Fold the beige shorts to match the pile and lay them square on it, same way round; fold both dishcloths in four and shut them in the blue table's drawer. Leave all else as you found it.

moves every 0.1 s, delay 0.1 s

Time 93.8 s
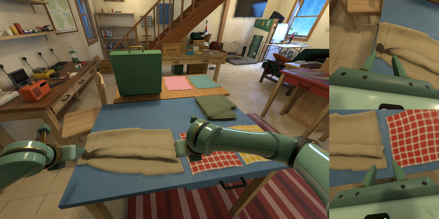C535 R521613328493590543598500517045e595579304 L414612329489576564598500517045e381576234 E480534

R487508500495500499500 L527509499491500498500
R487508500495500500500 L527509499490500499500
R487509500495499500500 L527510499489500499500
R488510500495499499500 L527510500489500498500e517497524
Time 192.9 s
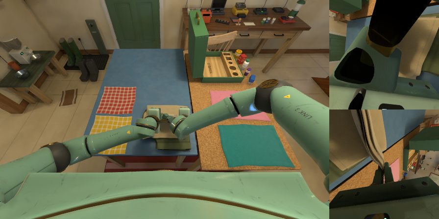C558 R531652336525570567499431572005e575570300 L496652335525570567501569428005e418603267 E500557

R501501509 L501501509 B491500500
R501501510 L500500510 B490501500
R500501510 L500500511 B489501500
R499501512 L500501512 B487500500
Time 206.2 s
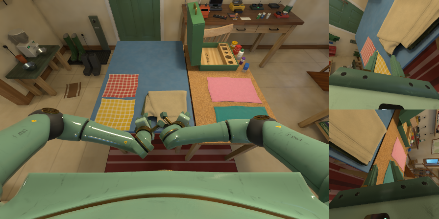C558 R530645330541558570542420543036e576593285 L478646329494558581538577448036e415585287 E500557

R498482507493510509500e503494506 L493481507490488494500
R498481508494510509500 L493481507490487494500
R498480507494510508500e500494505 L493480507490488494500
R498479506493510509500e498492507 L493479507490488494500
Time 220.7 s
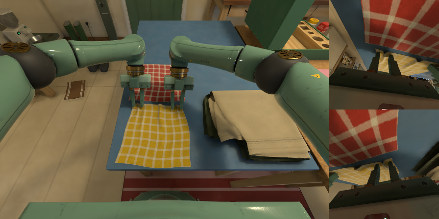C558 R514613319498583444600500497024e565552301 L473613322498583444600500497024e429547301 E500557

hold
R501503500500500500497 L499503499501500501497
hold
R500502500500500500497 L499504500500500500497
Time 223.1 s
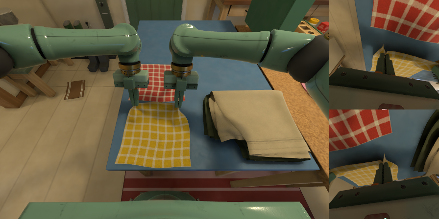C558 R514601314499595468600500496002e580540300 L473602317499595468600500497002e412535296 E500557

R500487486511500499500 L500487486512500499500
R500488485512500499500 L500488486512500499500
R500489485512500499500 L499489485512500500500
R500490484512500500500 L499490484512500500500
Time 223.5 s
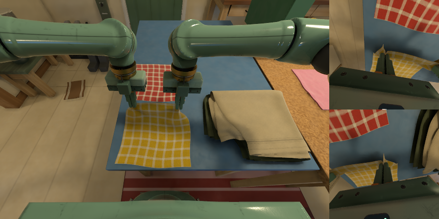C558 R514596309499599484600500496002e584535299 L473596311500599484600500497002e406531294 E500557

R500491484511500500500 L499491484511500499500
R500493487509500499500 L500493487508501499500
R500495491506500499500 L500495491506500500500
R500498495 L500498495
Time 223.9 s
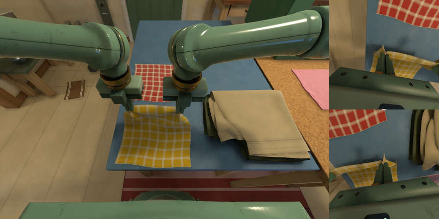C558 R514591302500600502600500496002e586528298 L472591305501600502600500496002e402526291 E500557

hold
hold
hold
hold
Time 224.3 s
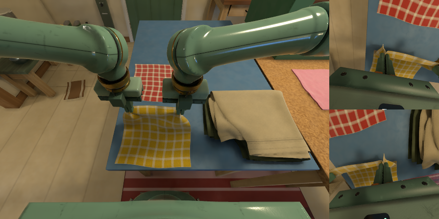C558 R514591301500600503600500496002e585527298 L472591304500600503600500497002e402525290 E500557

hold
R500501500501500500500 L500501501
R500501502 L500501502 B498500500
R500501503 L500501502 B497501500
R500501503 L500501502 B496501500
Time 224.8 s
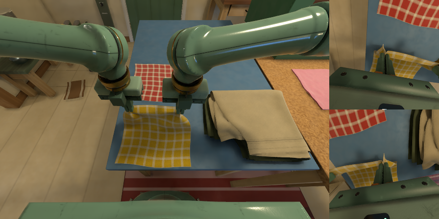C558 R514591302500600504600500496002e585527298 L472591305500600503600500497002e402525291 E500557

R500501505 L500501505 B495500500
R501501506 L501501506 B494500499
R501501507 L501501507 B493501499
R500501508e501502500 L501501507 B492501500
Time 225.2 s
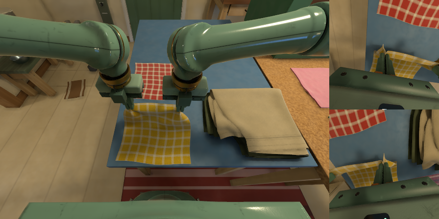C558 R514591305500600504600500496002e585528298 L472591308500600503600500497002e402526291 E500557

R500500509 L500501509501500500500 B490501500
R501501509 L501501510 B489501500
R501501510 L501500510 B489501499
R501501512 L501501512 B488501499
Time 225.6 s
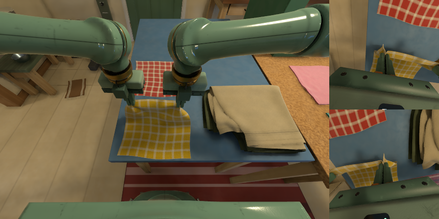C558 R514591310500600504600500496002e585529299 L473591312500600504600500497002e404526292 E500557

R501501513 L501501513 B487501500
R501501513 L501501512 B487501500
R500500513 L501501513 B486502499
R501501515500499500500 L501501515 B485502499
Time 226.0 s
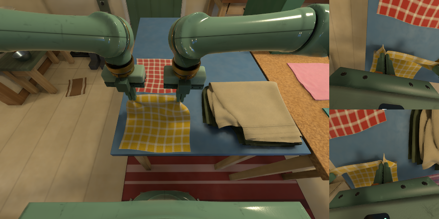C558 R515591315500600503600500496002e585530299 L473591317500600503600500497002e405527293 E500557

R501501515 L501500515 B485501499
R501501515 L501500515 B484501499
R501501516 L501501516 B484502499
R500500515 L501501516 B484502500
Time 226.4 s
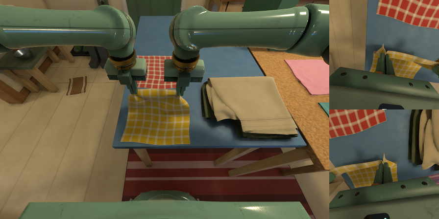C558 R515591323500600503600500497002e583531299 L474591325500600503600500497002e408528294 E500557

R500500516 L501501516 B483502500
R502501516 L501501516 B483501499
R502501516 L501501515 B483501499
R501501517 L502501516 B484502499
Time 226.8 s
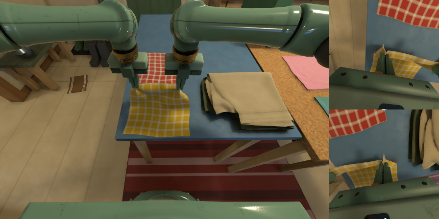C558 R516591330500600503600500497002e581532300 L474591332500600503600500497002e411529296 E500557

R500501516 L501501516 B484502499
R500501516 L501501516 B484502499
R502500515 L501500515 B484501499
R501500515 L501500515 B484501500
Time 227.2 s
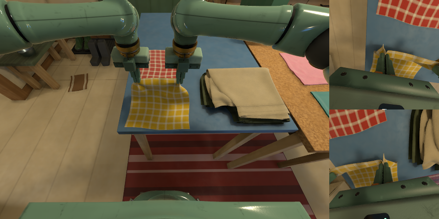C558 R516591338500600503600500497002e579533301 L475591340500600503600500497002e415530297 E500557

R501501515 L501501515 B485502500
R500501514 L500501514501499500500 B486502499
R501501513501500501500 L501501513 B486501499
R501500512 L502501512 B487501499
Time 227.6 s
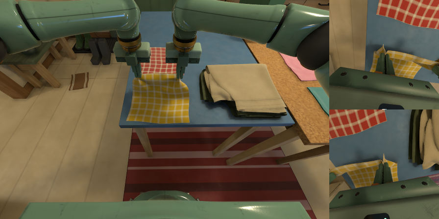C558 R517591344500600503600500497002e576535301 L475591346500600504600500498002e419531298 E500557

R501500512 L501500511 B488501500
R500501512 L499501512 B488501500
R500501510 L500501511 B489501500
R501501508 L502500509 B490501499
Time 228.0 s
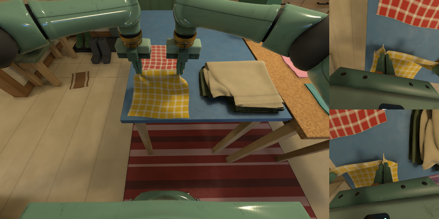C558 R517591349500600503600500497002e573535302 L475591351500600504600500498002e422532300 E500557

R501501508 L501500508 B491501499
R500501508 L501501507 B492501500
R500500506 L500501506 B494501500
R500500505 L500501505 B495500500
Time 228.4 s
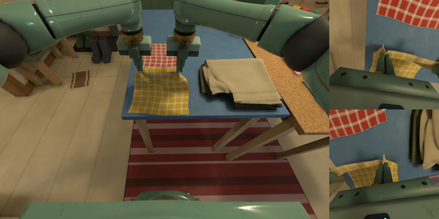C558 R517591353500600503600500497002e571536302 L475591355500600504600500498002e425533300 E500557

R501501505 L500501504 B495500500
R501501502 L501501502 B496500500
R500500501 L500500501
hold
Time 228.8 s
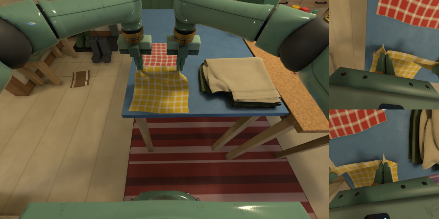C558 R517591354500600504600500497002e570536302 L476591356500600504600500498002e426533301 E500557

hold
hold
hold
hold
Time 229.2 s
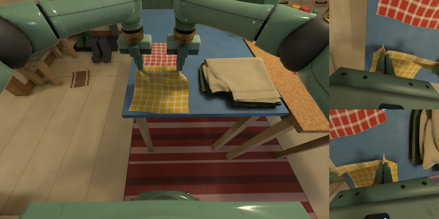C558 R517591354500600504600500497002e569536302 L476591356500600504600500498002e426533301 E500557

R500500498503500500500 L500500498503500500500
R500498496507500500500 L500498496507500500500
R500496494511500500500 L499496494511500500500
R500496493513500499500 L499496493513500499500
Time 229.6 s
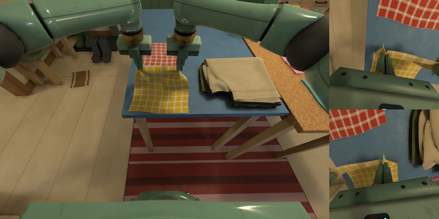C558 R517590353500599514600501497002e575535301 L475590355500599514600501498002e421532299 E500557

R499497492513500499500 L499496492514500499500
R499497492514500500500 L499497491514500499500
R500498492514499500500 L500498491514500499500
R500499491514499500500 L500499491514500500500
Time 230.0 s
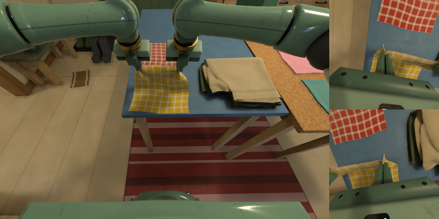C558 R517588350500594535600500498002e582533300 L475588351501594535600500498002e412531296 E500557

R500500491514500499500 L499500492514500500500
R500501491514500499500 L499500492514500499500
R500501491514500500500 L499501491514500500500
R500503491515500500500 L500503490514500500500
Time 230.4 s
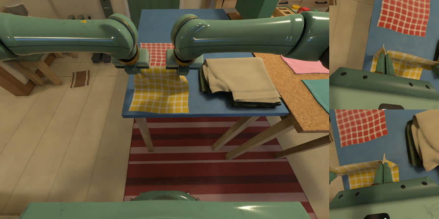C558 R517588346501584554600500498002e586533299 L475588348501584555600500498002e407531294 E500557

R500504491515500499500 L501504490514500500500
R500505490514500499500 L500506490514500500500
R500507490514500500500 L499506490515500499500
R500508490515500500500 L499507490515500499500
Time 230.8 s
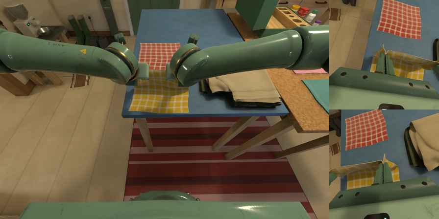C558 R517590342501570571600500498002e586536299 L475590344501570572600500498002e404536293 E500557

R500508490515500499500 L500508490515500500500e501511501
R500509490514500499500 L500509490515500500500e503513501
R500509490514500500500 L500509490514500500500e503518500
R499508489515500500500e495524500 L500509489514500500500e503520500
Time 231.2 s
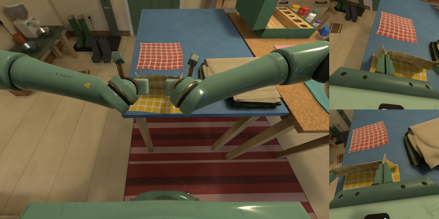C558 R516593337501553585600500498002e584543299 L475593339501552585600500498002e405543293 E500557

R499510489515500500500e497535497 L500510488515500499500e504523499
R500511489515500500500e498540493 L500510488515500499500e502531496
R500512488515500499500e499541490 L500511488515500500500e500538491
R500513487515500499500e499541487 L500513488515500500500e500539488
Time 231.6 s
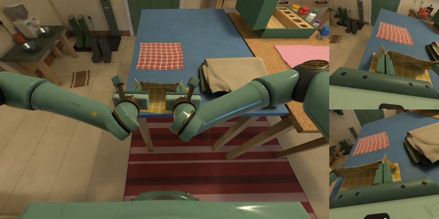C558 R516597332501532595600500499002e583560296 L475597334502532595600500498002e406557291 E500557

R500513488515500500500e499539485 L500513488515500499500e500537486
R501514488514500500500e499535485 L500513488514500500500e500534486
R501512490511501499500e498526488 L499512490511500500500e501526488
R500508493508500499500e498517491 L499509492508500500500e501516491
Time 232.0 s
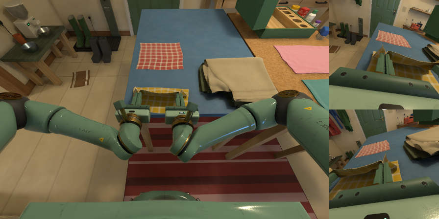C558 R516602327502515599600500498002e582572292 L475602329502514599600500498002e406569287 E500557

R500505496505500500500e500507495 L500505496505500500500e500507495
Re500501499
hold
hold
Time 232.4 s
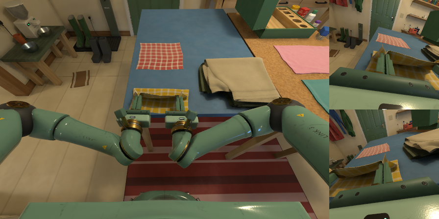C558 R516603326502509600600500498002e581577289 L475603328502508600600500498002e407575284 E500557

hold
hold
R500501499503500500500 L500501499503500500500
R499502498506500500500e501508495 L500502498506500500500e499507495
R499503496509500500500 L500503496509500500500
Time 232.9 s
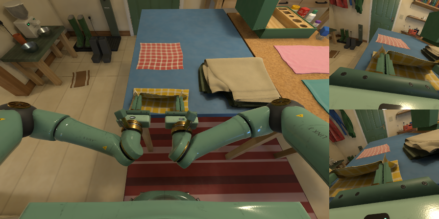C558 R516604326502504600600500498002e581579288 L475604328502504600600500498002e407576283 E500557

R500504495512500500500e500514490 L500504495512500499500e500516489
R500504496513500500500e500516488 L500504495513500499500e500518487
R500503496513500500500e500514489 L500503495512500500500e501516488
R500503496510500500500e500510492 L500503496510500500500e501511491
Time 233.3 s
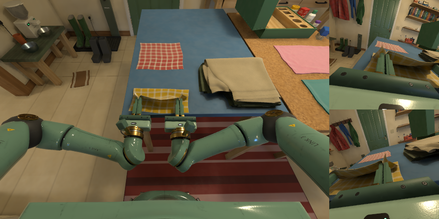C558 R516605324502486599600500498002e580586283 L475605326501486599600500499002e408584278 E500557

R500503497507500499500e500506495 L500503497508501500500e500507494
hold
R500501499501499500500 L500501499501500500500
hold
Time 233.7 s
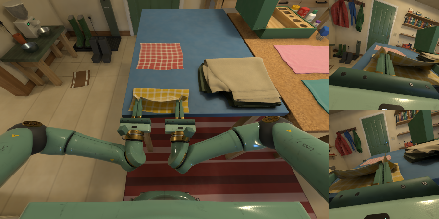C558 R516605323501479598600500499002e580588281 L475605325502479598600500498002e408586276 E500557

hold
hold
R500501500500501500534 L500501500500500500534
hold
hold
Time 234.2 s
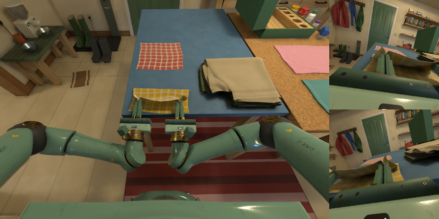C558 R516605323502479598600500498032e580588281 L475605325502479598600500498020e409587276 E500557

hold
hold
hold
R500501496499500500500 L500501496499500500500
R501501491498500500500e506504494 L499501491498500500500
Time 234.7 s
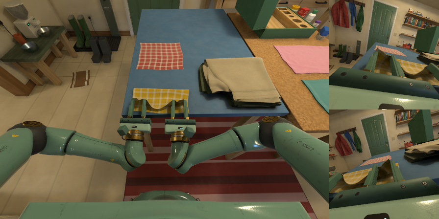C558 R516605323502480598600500498036e580589281 L475605325502480598600500498036e408587275 E500557

R502501486497500500500e509507490 L497500486497500500500
R503500483496500500500e510508488 L495500483495500500500
R504499484493500500500e512507488 L494499483493500500500
R505498485490500500500e513506488 L494498485490500500500
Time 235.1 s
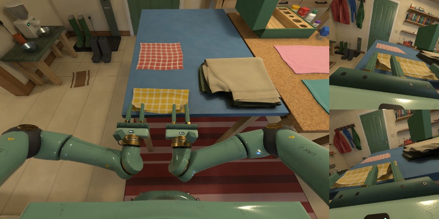C558 R517605316502488599600500498036e584592276 L473605318502487599600500498036e405587273 E500557

R505495487489500501500e513504489 L494495488488500500500
R506493489488500501500e512501492 L494492489488500501500
R505493492490500500500e510499496 L495493492490500501500
R504495495493500500500e506499498 L496495495493499500500
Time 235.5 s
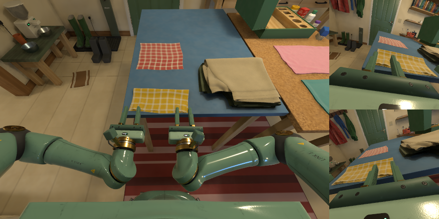C558 R520602312502505600600500498036e589594272 L470602313502505600600500498036e399584271 E500557

R502498498496500500500e504500500 L497498498
L499500499499500500500
hold
hold
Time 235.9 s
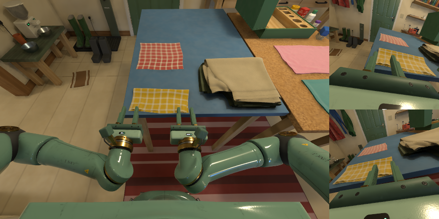C558 R520601311502509600600500498036e590593272 L469601313502509600600500498036e399584271 E500557

R502501500498500500500 L500501500498500500500
R504501501494500500500 L501500500494500500500
R506500502491500500500 L502499501491500500500
R507500503488500500500 L502499501488500500500
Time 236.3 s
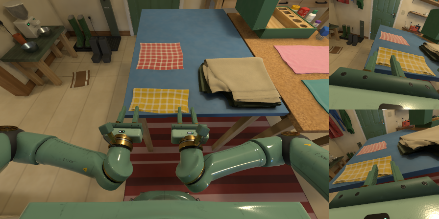C558 R522601312502517599600500498036e592593271 L470601313502517599600500498036e398583271 E500557

R508501504487500501500 L502499501487500501500
R508501504487500501500e508494501 L502499501487500501500e501496504
R509501504487500500500e507493502 L503499501487500500500
R508500504488500500500 L503499501488500500500
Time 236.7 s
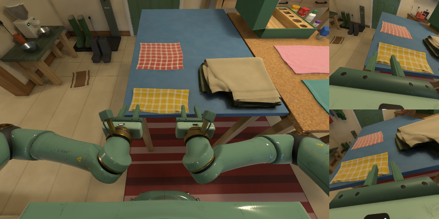C558 R526601314501537593600500498036e596590271 L471600314502536593600500498036e398582272 E500557

R506501503490500500500 L502500501490500500500
R504501502493500500500 L501500500493500500500
R502501501496500500500 L500500500496500500500
R501501500
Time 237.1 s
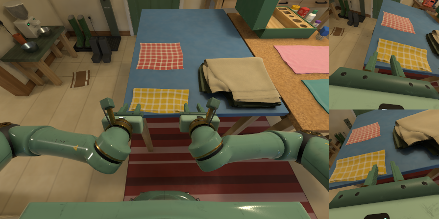C558 R527601315501547588600500498036e598589271 L471599314502547588600500498036e399582273 E500557

hold
hold
R500500500497500500500 L500501500497500500500
R500499500492500500500 L501500500492500500500
R500499500487500500500 L501499501487500500500e506497506
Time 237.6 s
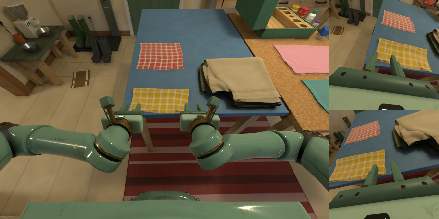C558 R528600315501550586600500498036e597590271 L471599314502550586600500498036e399582273 E500557

R500498501484500500500e488505503 L501499501484500501500
R500498501482500500500 L501498501482500501500
R500498501482500500500e482507504 L502498501482499500500
R500498501482500500500e486496512 L502499501482499500500
